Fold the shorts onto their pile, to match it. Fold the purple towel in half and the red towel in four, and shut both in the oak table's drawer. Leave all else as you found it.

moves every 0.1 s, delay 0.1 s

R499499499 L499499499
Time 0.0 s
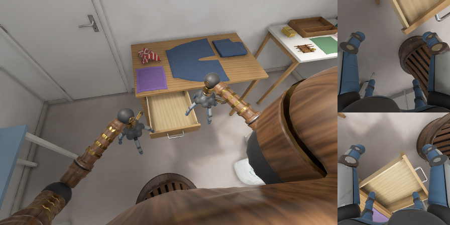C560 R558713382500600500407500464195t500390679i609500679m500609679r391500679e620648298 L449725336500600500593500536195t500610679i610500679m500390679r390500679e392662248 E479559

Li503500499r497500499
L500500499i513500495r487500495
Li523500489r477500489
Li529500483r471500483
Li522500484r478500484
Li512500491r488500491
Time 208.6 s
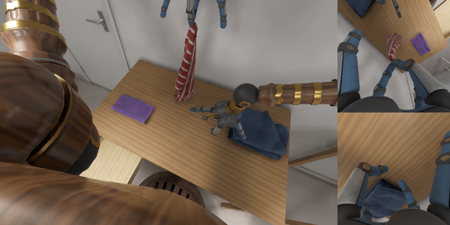C560 R563670333493599512551493586050t500466679i646500658m500535679r356500659e651553282 L523571393502600500467501406000t500509680i616500677m498490680r385500677e423520367 E526559

R496494502510507507500 L503492498501490499500
R496494502510507507500 L503493498501491499500
R496494501510507507500 L503493499501491499500
R496494501511507506500e513523478 L503493499501490499500e504503502
R496494502511507506500 L502493498501490498500e504510506
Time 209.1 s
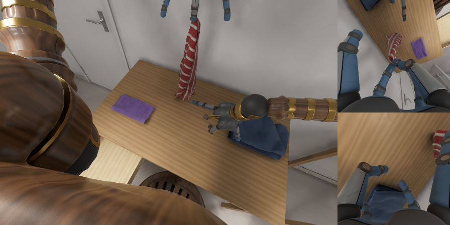C559 R560667335484594531563486576050t500465679i646500658m500535679r356500659e659562271 L525568393503600502485503401000t500509680i616500677m498490680r385500677e423517366 E526559

R495494502510507507500 L502493499501491498500e504507505
R495494502510507507500 L503493499501491499500
R495495502510507506500 L503493498501490499500
R496495502511507506500 L503493498501490499500
R496494502511507506500 L502493498501491499500
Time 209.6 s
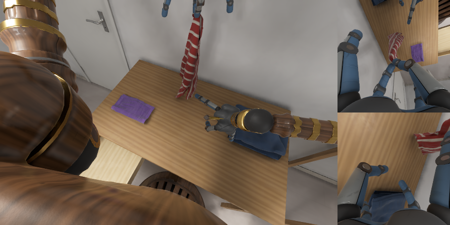C559 R558664338478583551575481563050t500465679i646500658m500535679r356500659e664578259 L527565393505600505504505400000t500509680i616500677m498490680r385500677e424518366 E526559

R495494501510507507500 L503493498501491499500
R495494502510507507500e498538475 L503493499501490498500e505503503
R495495503511507506500e495539476 L502493499501490498500e506511507
R494495502511507506500 L502493499501491499500e506507505
R495494502510507506500 L502493499501491499500e506498500
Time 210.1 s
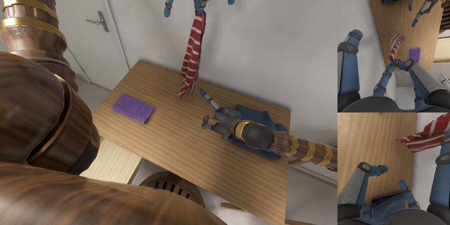C559 R555660340477569569585480549050t500465679i646500658m500535679r356500659e663600245 L528561393507599508523506403000t500509680i616500677m498490680r385500677e425517367 E526559

R495495502510507506500 L502493498501491499500
R495495502511507507500 L502493498501490499500
R494494502511507507500 L502493498501490499500
R494494503510507506500 L503493498501491499500
R494495503510507506500 L503493499501491498500e506502503
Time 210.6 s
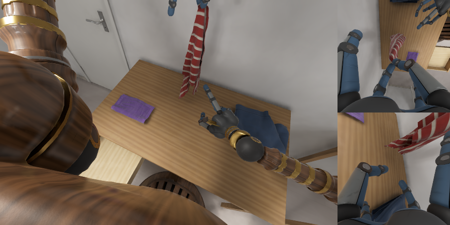C559 R553656343479551583593483533050t500465679i646500658m500535679r356500659e656622230 L530557393507599510540507409000t500508680i616500677m498490680r385500677e426514366 E526559

R495495503510507506500 L502493500501490498500e507510507
R495495503510507506500 L502494499501490499500e507507505
R495495503510507507500 L503493499501491499500e506498501
R494494502511507507500 L503493498501491499500e505494498
R494494502510507506500 L502493498501490499500e505493498
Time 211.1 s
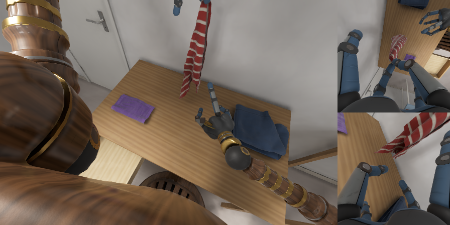C559 R551653345486533593598490518050t500465679i646500658m500535679r356500659e643641217 L532554394507599513556507418000t500508680i616500677m498490680r385500677e429515366 E526559

R495495502509507506500 L502493498501491499500e504494498
R495496502509506505500 L502494499501492499500
R496497502507504504500 L501496499500494499500
R497497501504503503500 L501496499500496499500
hold
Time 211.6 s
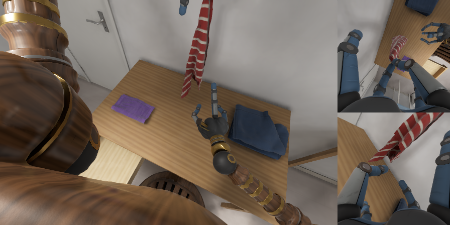C559 R549650347495516599600499506050t500465679i646500658m500535679r356500659e629654209 L533551394507599515569506428000t500508680i616500677m497490680r385500677e430512365 E526559

R500500499501501500500
hold
R500499499
hold
hold
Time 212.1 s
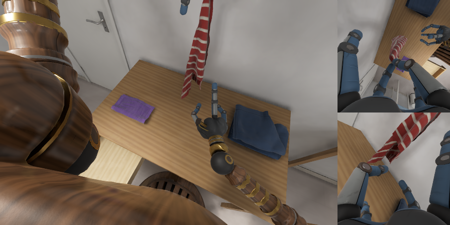C559 R548650347496514599600500504050t500465679i646500658m500535679r356500659e627655208 L533551394507599515570506429000t500508680i616500677m498490680r385500677e430511365 E526559

hold
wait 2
R499501499
hold
hold
R500499499
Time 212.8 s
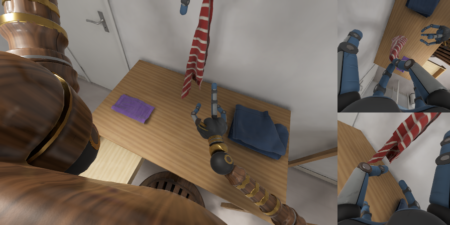C559 R548650347496514599600500504050t500465679i646500658m500535679r356500659e627655208 L533551394507599515570506429000t500508680i616500677m498490680r385500677e430511365 E526559

hold
hold
hold
hold
hold
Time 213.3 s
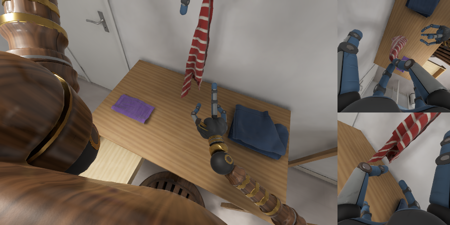C559 R548650347496514599600500504050t500465679i646500658m500535679r356500659e627655208 L533551394507599515570506429000t500508680i616500677m498490680r385500677e430511365 E526559

hold
R498502503502500500500t500504500m500496500r498500498
R496505508503501500500t500508497i499500501m500489496r499500499
R493508514505502500500t500502500i500500499m500498500r498500498
R492511518507502500500t500505498i499500500m500493497r498500498
R491512521508502500500t500513494i497500503m500483491r501500501
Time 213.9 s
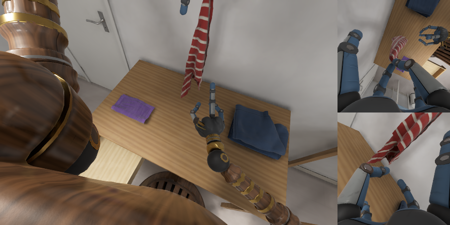C559 R547652351498510599600500502038t500471678i645500659m500528677r357500660e622659209 L533551394507599515570506429000t500508680i616500677m498490680r385500677e430511365 E526559

R492511524508503500500t500501499i503500497m500498499r497500497
R495510525509503500500t500494503m500508504r496500496
R496509523509503500500i504500496
R498507516506502500500t500496502r495500496e465515497
R500503510504501500500r497500497e459516486
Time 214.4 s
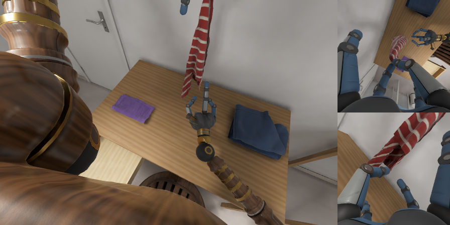C559 R543658365503494600600500497038t500471678i645500658m500529678r358500661e606668213 L533551394507599515570506429000t500508680i616500677m498490680r385500677e430511365 E526559

R501499508503501500500r497500497e459514487
R500498509503501500500e465510494
R501499509502501500500e471507499
R502499513501501499500e472506503
R504500520501501500500e471506509
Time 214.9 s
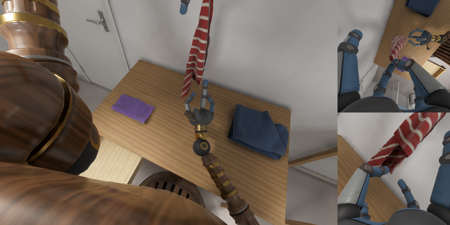C559 R543658371505488599600500495041t500470679i646500658m500531678r354500657e587674208 L533551394507599515570506429000t500508680i616500677m498490680r385500677e431511365 E526559

R505500523e472505513
R505500522501500500500e476504513
R505500518e482503512
R504500513
R503500507
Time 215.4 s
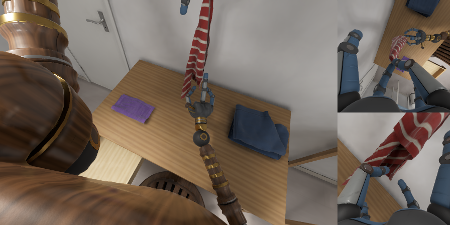C559 R546659383506486599600500494041t500470679i646500658m500531678r354500657e573676214 L534551394507599515570506429000t500508680i616500677m498490680r385500677e431511365 E526559

R502499502
hold
hold
hold
Rt500504500m500496500
hold
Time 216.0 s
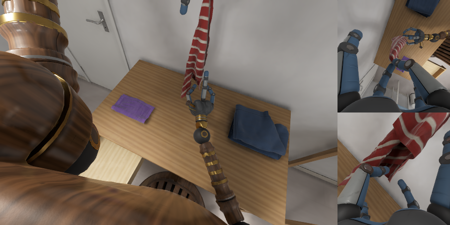C559 R546659385506486599600500494041t500470679i646500658m500531678r354500657e572676216 L533551394507599515570506429000t500508680i616500677m498490680r385500677e431511365 E526559

Rt500504500m500496500
Rt500504500m500496500
Rt500504500m500496500
Rt500504500m500496500
Rt500504500m500495500
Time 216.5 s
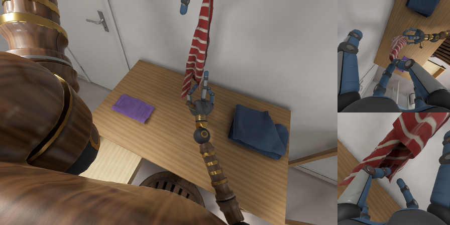C559 R546659385506486599600500494029t500476679i646500658m500525679r354500657e572676215 L533551394507599515570506429000t500508680i616500677m498490680r385500677e431511365 E526559

Rt500504500m500495500
Rt500504500m500495500
Rt500504500m500495500
Rt500504500m500495500
Rt500505500m500495500
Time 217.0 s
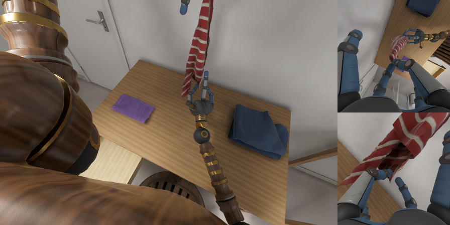C559 R546659385506486599600500494016t500483679i646500658m500518679r354500657e572676215 L533551394507599515570506429000t500508680i616500677m498490680r385500677e431511365 E526559

Rt500505500m500495500
Rt500505500m500494500
Rt500505500m500494500
Rt500505500m500494499
Rt500506496i499500501m500490494r501500501
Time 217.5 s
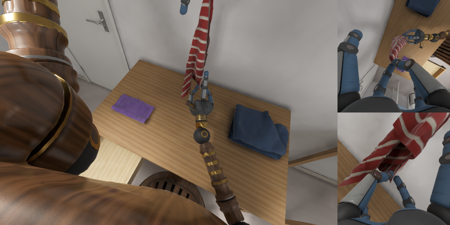C559 R546659385506486599600500494001t500490679i646500658m500511680r354500657e572676215 L533551394507599515570506429000t500508680i616500677m498490680r385500677e431511365 E526559

Rt500520487i495500504m500469479r506500505
Rt500532475i492500506m500454460r507500506
Rt500536472i492500506m500450454r508500506
Ri492500506r508500506
Ri492500505r508500506
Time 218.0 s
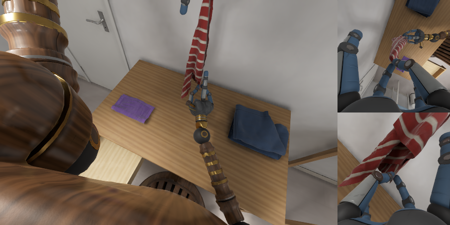C559 R546658385506486599600500494000t500494677i639500663m502508679r361500663e572676215 L533551394507599515570506429000t500508680i616500677m498490680r385500677e431511365 E526559

Rt500532474i492500505r508500505
Ri492500505r508500505
Ri493500504r508500505
Ri493500504r508500505
Ri494500504r509500505
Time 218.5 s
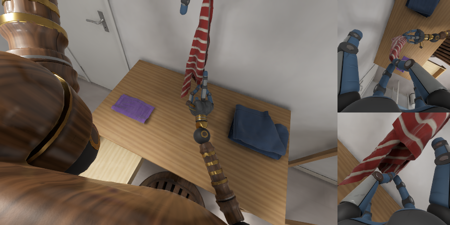C559 R546659385506486599600500494000t500495677i627500671m501509679r373500671e572676215 L534551394507599515570506429000t500508680i616500677m498490680r385500677e431511365 E526559

Ri495500503
Ri494500503r505500502
Ri494500503r504500501
Rr503500501
hold
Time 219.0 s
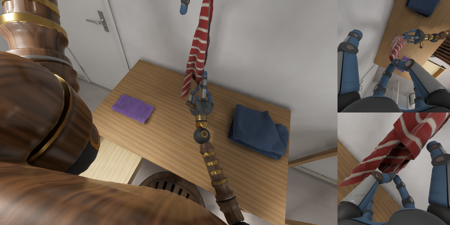C559 R546659385506486599600500494000t500495677i618500676m501509679r383500676e572676215 L533551394507599515570506429000t500508680i616500677m498490680r385500677e431511365 E526559

hold
R502495498498499499500 L500499498501501500500
R503489497496498498500 L500499498501502500500
R504485495495497497500e512499501 L499499498500503501500
R504484495495497496500e517498502 L498499499500504501500
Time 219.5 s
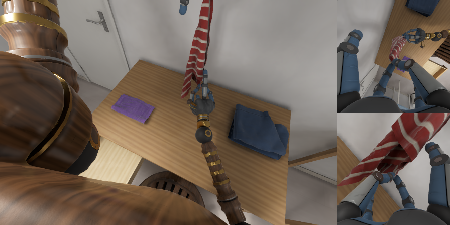C559 R547656385504490599600497496000t500495677i616500677m501509679r385500677e573676215 L533551394507598516568507427000t500508680i616500677m497490680r385500677e430511365 E526559

R505483495494497496500e519497504 L499499499501504501500
R505481495493497495500e522496507 L498499499501504501500
R505481494493496495500e525496509 L497499499500505501500
R505479494492495495500e524495512 L496500499500506501500
R506476494491495493500e524493516 L494500500501506501500
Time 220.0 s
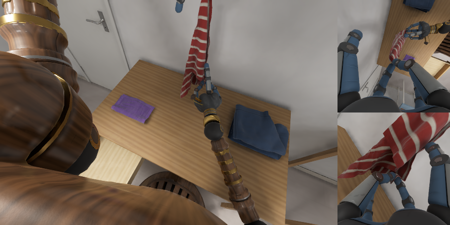C559 R550647382497503600599488503000t500495677i616500677m501509679r385500677e585674218 L532551394507599515561508421000t500508680i616500677m497490680r385500677e429512365 E526559

R505474494490494492500e526491521 L493500500501507501500
R505473493489494493500e527490526 L493500500500507501500
R506474493489494493500 L492500501500507501500
R506475493489494492500 L491500501501507501500
R506475494489494492500m499451453 L491500501501507501500
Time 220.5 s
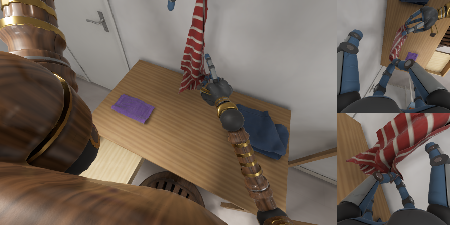C559 R552634379488524596596476518000t500495677i616500677m501509680r385500677e599669229 L527552395507599516550510414000t500508680i616500677m497490680r385500677e426515365 E526559

R505475494489495492500 L490501501501508501500
R505476495490495493500 L490501501500508501500
R505477495490494493500e541461541 L489501501500507501500
R505478495489494492500 L488501501501507502500
R504479495489494492500 L488501502501507502500e492503499
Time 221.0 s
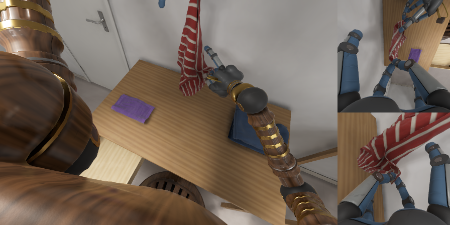C559 R555622376484546588589468533000t500496677i616500677m501509680r385500677e621653251 L522553397508598516537512408000t500508680i616500677m497490680r385500677e421518365 E526559

R504481495489495492500 L488501502501507501500
R504482495488495492500 L487502501500507501500
R503482495488494493500 L487502501500507501500
R503483495489494493500 L487502502501507501500
R502485495489495492500t500530475e512460528 L487502502501508501500
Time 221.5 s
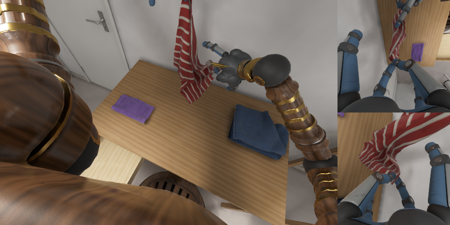C559 R556613374483566574579464550000t500496676i616500677m501509680r385500677e634631270 L514554399508598516524513404000t500508680i616500677m497490680r385500677e415521364 E526559

R502486496490495493500e509462525 L487502502501508502500
R502486496491495494500 L486504502501508502500
R502487495491496495500 L485507502501508502500
R501487495492496495500e502470518 L484509502500509501500e487511500
R501487496492496494500e507462515 L482511503500509501500e486512498
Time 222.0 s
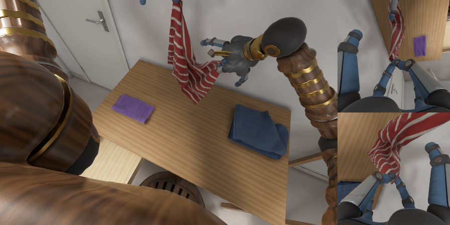C559 R557606371486579559570465563000t500496676i616500677m501510680r385500677e638612283 L506557401507598516508515402000t500508680i616500677m497490680r385500677e408525364 E526559

R502487496492496494500e511455512 L481514502501508502500
R501488495492496495500e510454510 L480516502501508502500e483508494
R501489495492496495500e508454508 L480518502501509501500e480501489
R501489495492496495500e506454507 L478520503501509501500e480505490
R501489495492496495500e504455506 L476521503501508502500
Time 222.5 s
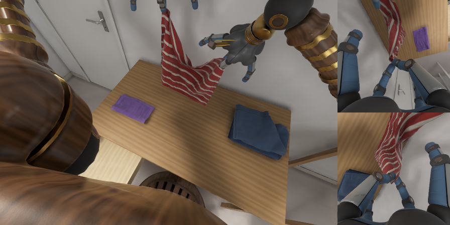C559 R558600369492589546561468573000t500496676i616500677m500510680r385500677e643588289 L495567403508598516490517402000t500508680i616500677m497490680r385500677e397529359 E526559

R502491496492496495500e502457505 L476523503500508502500
R501491496492496495500e498458506 L476524503500509501500
R501491496492496495500e496459505 L475526504501509501500
R501492495492496494500e495462505 L474527503501508502500
R501493495492496494500e492471507 L473528503501508502500
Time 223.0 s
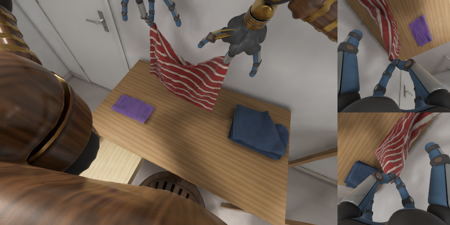C560 R558596367499595531552474581000t500496676i616500677m500510680r385500677e643564292 L481581406508598516474517405000t500508680i616500677m497490680r385500677e385540355 E526559

R500494496492496495500e490472507 L474526503501508501500
R500495496492496496500e490474506 L476525503501508501500
R500496496494497496500e490479506 L478522503501507502500
R500497497496498497500e492482504 L483516502500505501500
R501498497497498498500 L490511500500503501500
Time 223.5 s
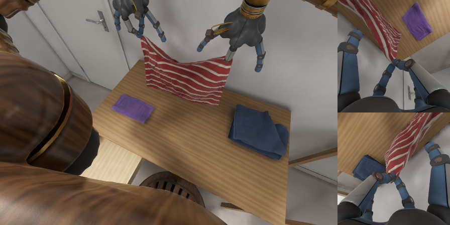C560 R558594365506598518544481588000t500496676i616500677m500510680r385500677e639548295 L468595409508598516460518410000t500508680i616500677m497490680r385500677e375551348 E526559

R501498498498499499500e495493503 L495505499
hold
L501498498
hold
hold
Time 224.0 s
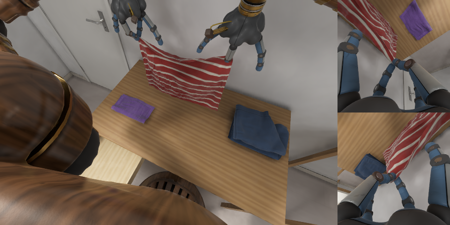C559 R558593365507598516543483589000t500496676i616500677m500510680r385500677e638544295 L466597409507599516458517411000t500508680i616500677m497490680r385500677e373553347 E526559

hold
hold
hold
R501499497 L501498499
hold
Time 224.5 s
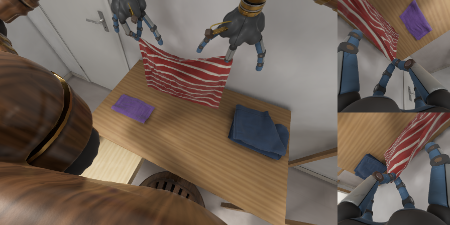C559 R558593365507598516543483589000t500496676i616500677m500510680r385500677e638544295 L466597409507599516458517411000t500508680i616500677m497490680r385500677e373553347 E526559

hold
hold
hold
hold
hold
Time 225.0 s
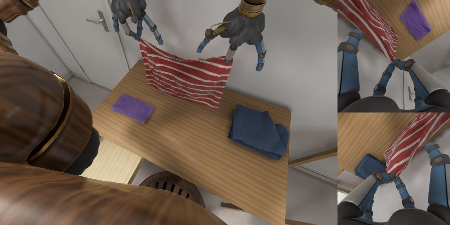C559 R558593365507598516543483589000t500496676i616500677m500510680r385500677e638544295 L466597409507599516458517411000t500508680i616500677m497490680r385500677e373553347 E526559

L501499498
hold
hold
hold
hold
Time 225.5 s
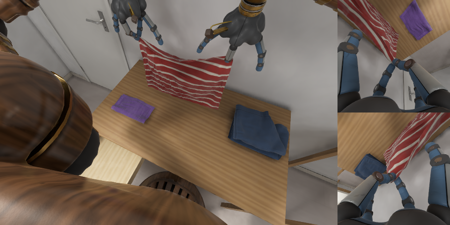C559 R558593365507598516543483589000t500496676i616500677m500510680r385500677e638544295 L466597409507599516458517411000t500508680i616500677m497490680r385500677e373553347 E526559

hold
hold
hold
hold
R500504496 L499503497
R500509493 L498507495500501500500
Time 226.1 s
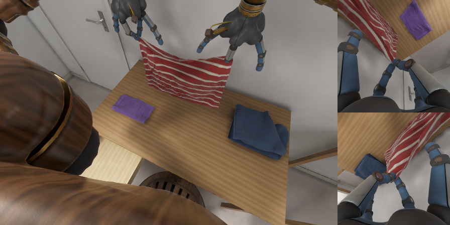C559 R558593365507598516543483589000t500496676i616500677m500510680r385500677e638544295 L466597409507599516458517411000t500508680i616500677m497490680r385500677e373553347 E526559

R500514491 L497512494
R500518490 L496516494
R501521491 L496519494
R501522492e503511499 L497520496e496512497
R502522494 L498520497e497512498
